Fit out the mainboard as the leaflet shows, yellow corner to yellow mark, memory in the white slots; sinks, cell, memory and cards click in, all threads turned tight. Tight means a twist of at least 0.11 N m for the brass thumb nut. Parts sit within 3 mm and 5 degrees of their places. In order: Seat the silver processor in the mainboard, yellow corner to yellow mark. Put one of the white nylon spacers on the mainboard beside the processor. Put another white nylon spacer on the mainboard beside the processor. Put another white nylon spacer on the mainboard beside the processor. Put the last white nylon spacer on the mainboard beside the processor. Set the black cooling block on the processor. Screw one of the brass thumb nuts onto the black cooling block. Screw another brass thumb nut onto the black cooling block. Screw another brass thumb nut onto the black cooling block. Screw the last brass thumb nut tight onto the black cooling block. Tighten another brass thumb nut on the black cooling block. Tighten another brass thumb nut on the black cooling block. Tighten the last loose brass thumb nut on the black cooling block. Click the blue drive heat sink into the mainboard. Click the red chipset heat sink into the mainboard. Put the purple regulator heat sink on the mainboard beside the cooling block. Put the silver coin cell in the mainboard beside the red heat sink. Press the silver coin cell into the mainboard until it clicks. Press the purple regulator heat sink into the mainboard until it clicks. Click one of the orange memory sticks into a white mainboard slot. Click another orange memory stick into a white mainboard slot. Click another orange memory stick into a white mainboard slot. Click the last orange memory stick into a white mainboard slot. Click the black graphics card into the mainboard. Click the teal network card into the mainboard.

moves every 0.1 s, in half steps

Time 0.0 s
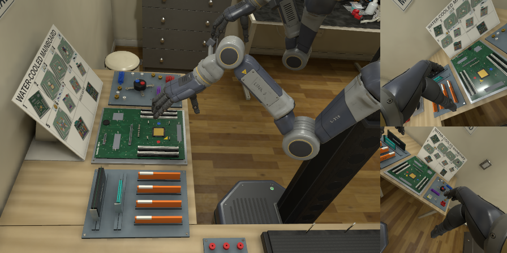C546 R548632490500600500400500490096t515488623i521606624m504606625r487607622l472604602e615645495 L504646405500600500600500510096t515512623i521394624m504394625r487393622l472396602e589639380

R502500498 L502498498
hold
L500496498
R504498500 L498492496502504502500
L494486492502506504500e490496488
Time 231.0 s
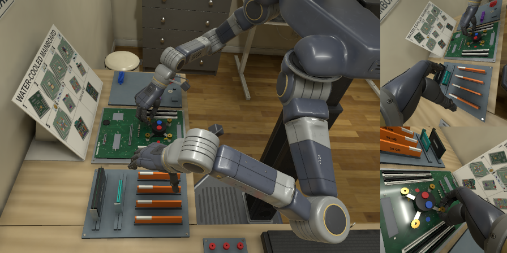C546 R480696443500600500427500431007t514537623i524559625m506558624r490543556l478542551e538660528 L496659357500600500576500435096t515512623i521394624m504394625r487393622l472396602e582638322

hold
R500498502500526500500
R500498502500554500500t506521492i497488496
R500498502500564502500
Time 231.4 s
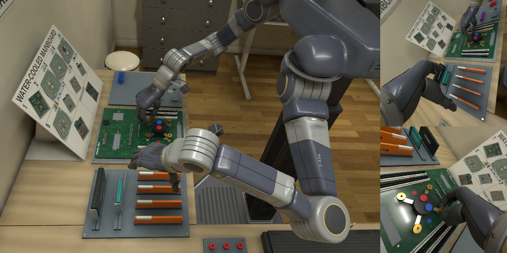C546 R480696443501600500415500447007t513537623i524559625m506559624r490543556l478542551e540663524 L496659357500600500576500435096t515512623i521394624m504394625r487393622l472396602e582638322

R500498502500564502500e509528450
R500498502502562500500
R500498502502558500500
R500498504500538502500
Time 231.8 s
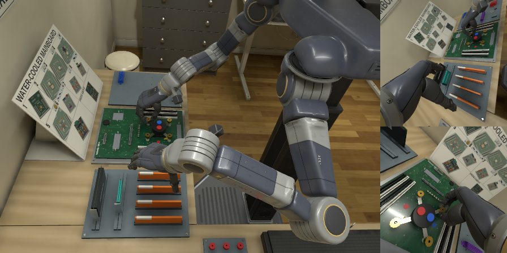C546 R480696443500600500400500490007t512536623i524558625m506559624r490543556l478542551e541668513 L496659357500600500576500435096t515512623i521394624m504394625r487393622l472396602e582638322

Rt508522492m500491496
R500498506500502500500
hold
Rt509521491m500490495
Rt507516494i498492497m500492497
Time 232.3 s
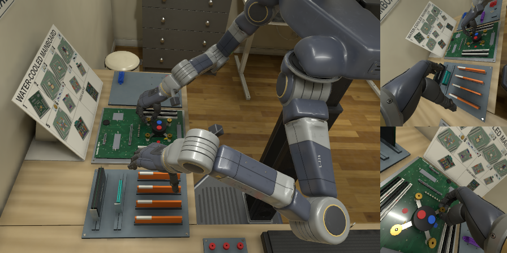C546 R480696443500600500400500496007t513536624i524558625m506559625r490543556l478542551e541669512 L496659357500600500576500435096t515512623i521394624m504394625r487393622l472396602e582638322

R500498506500498500500t502506498i499497499m500497499
R500498504500496500500t500499500i500501500m500501500
R500498504500492500500t500498500i500502500m500502500
R500500504500480500500t500497500i500503500m500503500
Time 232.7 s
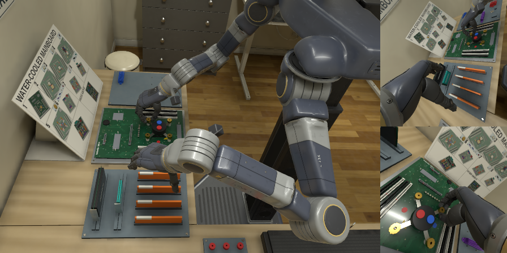C546 R480696443500600500400500491013t512533624i524561625m507561625r490543556l478542551e541669512 L496659357500600500576500435096t515512623i521394624m504394625r487393622l472396602e582638322

R502500504500446500500t500498500i500503500m500504500e503484544
R502500502500412500500t500498500m499501500
R502500504500400500500t500498500r500500501
R502500504500398500500t501498500m500500501r500498503l500500503
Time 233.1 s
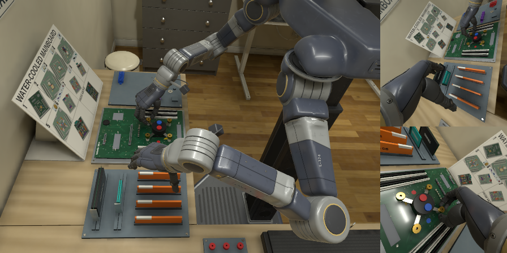C546 R480696444500600501425501434017t512531624i524563625m506563625r490542557l478542551e539663525 L496659357500600500576500435096t515512623i521394624m504394625r487393622l472396602e582638322

R502500502498398498500t502498500i500501500m500501500r500498506l500499504
R502498502498402498500l500499503
R500496500498432500500i499500500r500500503
R500496500496472500500r500500502l500500501
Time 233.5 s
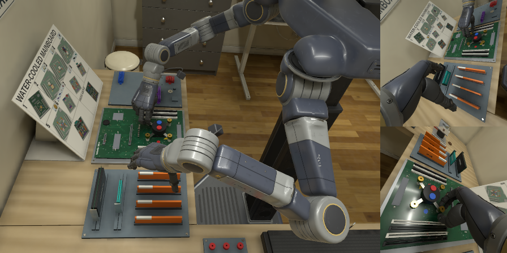C546 R480696444500600501474501404020t514529624i524564625m506564625r490541562l478541555e528649533 L496659357500600500576500435096t515512623i521394624m504394625r487393622l472396602e582638322

Rl500500502
Rr500500502
R502498500t501500500i500498500m501499500r500500503l501498504
Rt501504500i500495500m501496500
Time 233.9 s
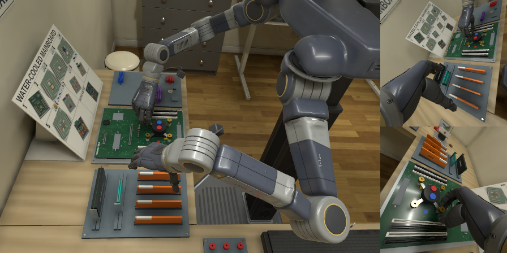C546 R480696444500600500474500403019t514529624i523563625m506563625r490540565l478539559e528649533 L496659357500600500576500435096t515512623i521394624m504394625r487393622l472396602e583638322

Ri500495500
R502500502500502500500i500499500m500496501
Rt500503500m500501500
R502500502500504500500
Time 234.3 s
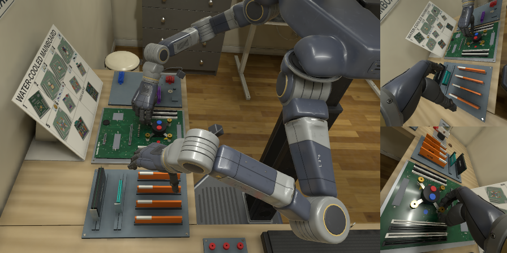C546 R480696443500600500473500404014t515533624i524562626m507562626r490540566l479539560e528649533 L496659357500600500576500435096t515512623i521394624m504394625r487393622l472396602e582638322

Rt500501500
R502498502500502502500t501505498i499495498m499494498r500500499l500500499
R502498502500504502500t502513496i499490497m499490497r500500497l500500498
R502498502500504500500t502518493i498488496m499488496l501500497
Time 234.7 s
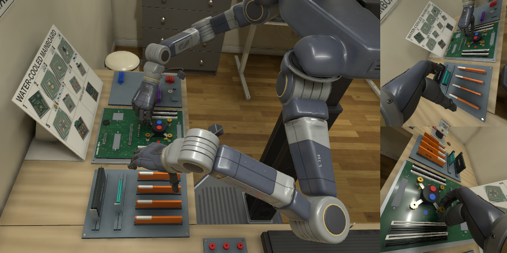C546 R480696443500600500470500405010t515535624i524560625m506559625r490540564l479539558e528650533 L496659357500600500576500435096t515512623i521394624m504394625r487393622l472396602e582638322

R502498502500504500500t501514495i499491497m500493497r500500497e496494502
R502498502500514500500i498491497r500500497l501501497
R502498502500530500500m500494498r500500497
R504498502500540500500r500500497l500500498
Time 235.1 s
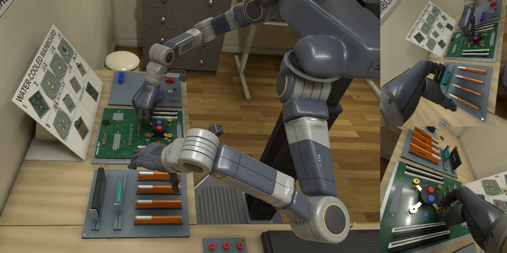C546 R480696443500600500456500410009t514536623i524560625m506559625r490540561l479540555e530651533 L496659357500600500576500435096t515512623i521394624m504394625r487393622l472396602e582638322

R502498502500544500500r500500497l500500498
R500498502500532500500
R500498502m500492496r500501498l500501498
Rt505515495i498491497m500491496r500501498
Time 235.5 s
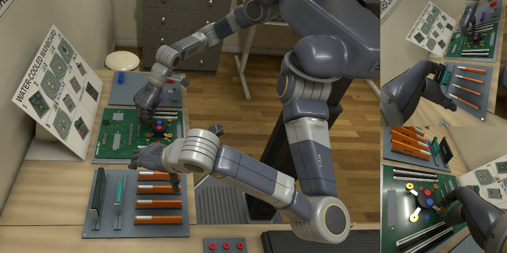C546 R480696443500600500440500420008t512536623i524559625m507559625r490541558l479540552e534655532 L496659357500600500576500435096t515512623i521394624m504394625r487393622l472396602e582638322

Rt506518494i498490497m499490496
Rt506520492i498489496m499489495r499501499l500501499
Rt506521492
Rr499501499l500501499
R500498502500514500500r500501499
R502498502500532500500
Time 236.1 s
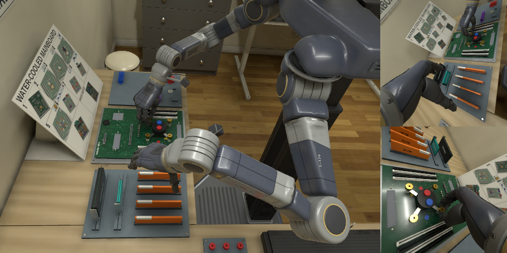C546 R480696443500600500437500422008t513536623i524558625m506559625r490542556l478542551e535656531 L496659357500600500576500435096t515512623i521394624m504394625r487393622l472396602e582638322

R502498502500530502500
R500498504500514502500t508520492r500501500
hold
hold
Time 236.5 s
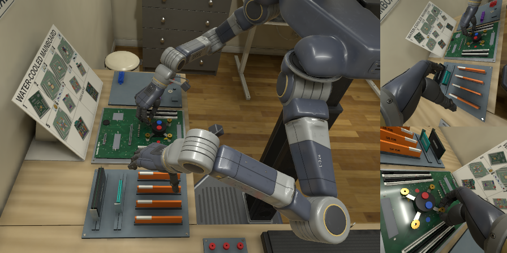C546 R480696443500600500427499432007t512536623i524558625m506559625r490543556l478542551e537659529 L496659357500600500576500435096t515512623i521394624m504394625r487393622l472396602e582638322

R500498504500526500500
R500498502500554500500t510520492e515530462
R500498502500564500500
R500498502500564500500
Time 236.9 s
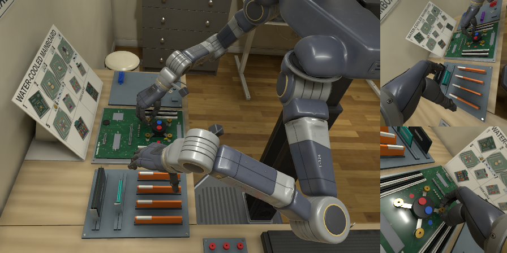C546 R480696443500600499410500457007t512536623i524558625m506559625r490543556l478542551e540664522 L496659357500600500576500435096t515512623i521394624m504394625r487393622l472396602e582638322

R500498502502564500500
R500498504502558500500
R500498504500536502500t511521491m499487494
R500498506500514502500
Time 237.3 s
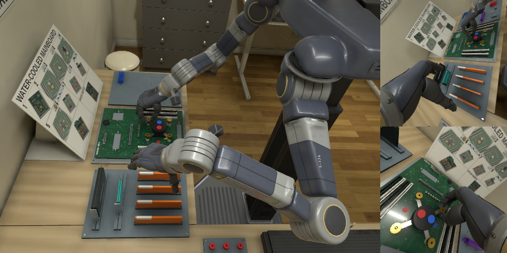C546 R480696443500600500400500496008t511536623i524557625m506560625r490543556l478542551e541668512 L496659356500600500576500435096t515512623i521394624m504394625r487393622l472396602e582638322

hold
hold
R502498500500498500500t508516494i497491496m500495497
R502500498500494500500t501505499i499496499m500503501e490494506
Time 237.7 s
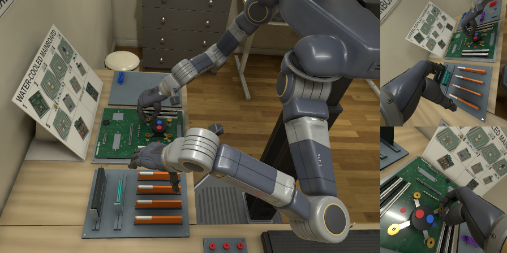C546 R480696444500600500400500496005t515536623i524561625m506552622r490543556l478542551e541668512 L496659357500600500576500435096t515512623i521394624m504394625r487393622l472396602e582638322

R500498498500490500500t498499500i500499500m500507503
R500498498500480500500t498498500i501500500m500507503
R502500500500446500500t499497499i500502499m500507501
R502500502500412498500i500503499e496468570
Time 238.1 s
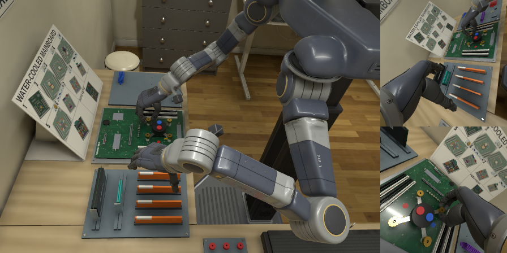C546 R480696443500600501403500475013t512533623i525561625m506560625r490543556l478542551e541667517 L496659357500600500576500435096t515512623i521394624m504394625r487393622l472396602e582638322

R502500504498400500500t500498500m500503500
R502500504498398500500t501498501r500498502l500499502
R502500504500400498500t502498501m500502500r500497504l500499503
R500498502498404498500i499501501r500497504l501497504
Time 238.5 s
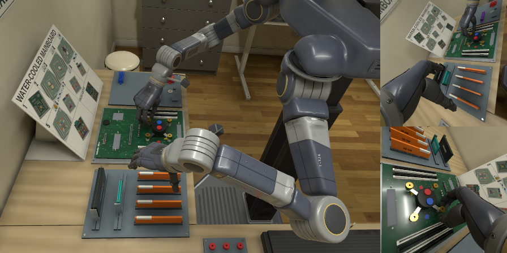C546 R480696444500600501447501415018t513530624i525564625m506563625r490541558l478541552e532654532 L496659357500600500576500435096t515512623i521394624m504394625r487393622l472396602e582638322

R500496500496434500500r500499506l501499505
R500496500496472500500m501500500r500501504
Rr500501503l500500503
Rr500500502
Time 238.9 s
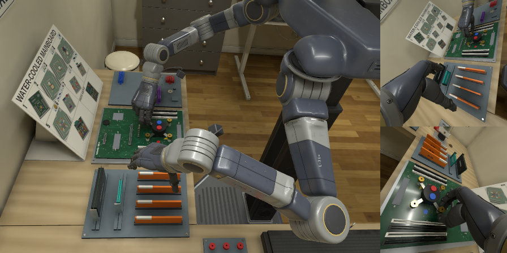C546 R480696444500600500474500403020t514530624i524565626m506564625r490541564l479539558e527648534 L496659357500600500576500435096t515512623i521394624m504394625r487393622l472396602e583638322

R502498502500500500500t501500501i500497500r500499502l500500502
Rt501504501i500494500m500496501
Rr500500501
R502500500500502500500t500506500i500499500m500495500
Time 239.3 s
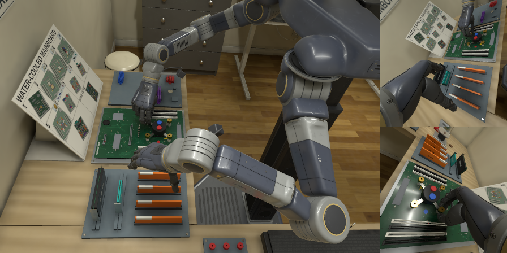C546 R480696443500600500474500403014t515533625i524561626m507562626r490540566l478539559e527648534 L496659357500600500576500435096t515512623i521394624m504394625r487393622l472396602e582638322

R502500502t500506499i500500499
R502500502500504500500t500503499i500498499m500498499
Rt501510497i499492498m499494498r500500499l501500499
R502498502500502502500t502516494i498488497m499491496r500500497l501500497
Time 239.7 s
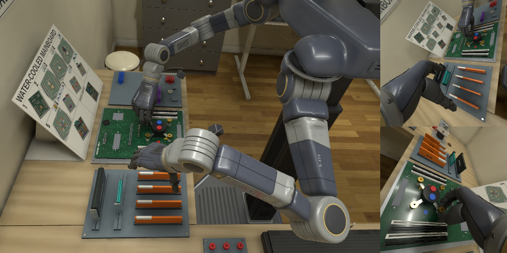C546 R480696443501600500472500404010t515535624i524561626m506560626r490540566l479539559e527648534 L496659357500600500576500435096t515512623i521394624m504394625r487393622l472396602e582638322

R502498502500504502500t502517494
R502498502500504500500r500500497l501500497
R502498502500504500500t502517494m500492496r500500497
R502498502500514500500i498490496r500500497l500500498
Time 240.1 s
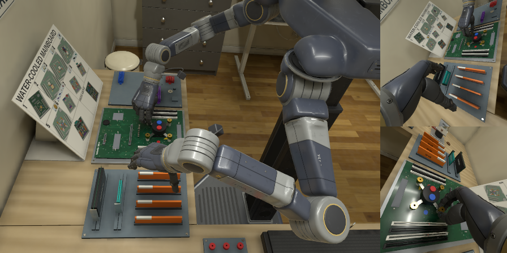C546 R480696443500600500470500405008t515536624i524559626m506559625r490540562l479539556e528649534 L496659357500600500576500435096t515512623i521394624m504394625r487393622l472396602e582638322

R502498502500530500500t502518493i498489496r500500497l500500498e512510502
R502498502500540500500t503518493m499491496r500500497l500500498
R502498502500544500500t504519493l500501498
R500498502500532500500m499490495r500501498l500501498
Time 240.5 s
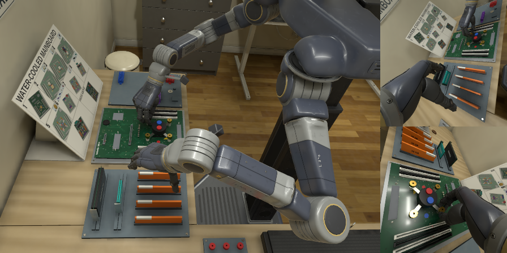C546 R480696443500600500445500416007t512537624i525558625m506559625r491540558l479540553e532653533 L496659357500600500576500435096t515512623i521394624m504394625r487393622l472396602e582638322

R500498502500514500500t507521492i497489496m500488495
Rt508523491i496488496m500487494l500501499
Rr499501499l500501499
Rt509523491
Ri497488495r499501499
hold
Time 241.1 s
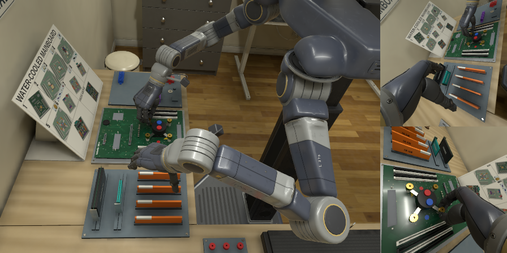C546 R480696443501600500440500420008t512536624i524559626m507559625r490541556l478541551e533654532 L496659357500600500576500435096t515512623i521394624m504394625r487393622l472396602e582638322

R500498504500514502500
R500498502500532502500t510524490i497487495r500502499
R502498502500530500500
R504498500500514500500i497485494m499492496
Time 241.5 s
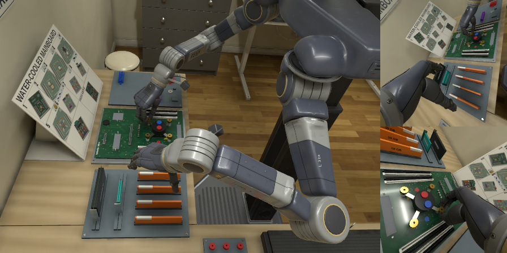C546 R480696444500600500428500431006t513537624i524560626m506555624r490543556l478542551e536658530 L496659357500600500576500435096t515512623i521394624m504394625r487393622l472396602e582638322

hold
hold
hold
R504498500500526500500
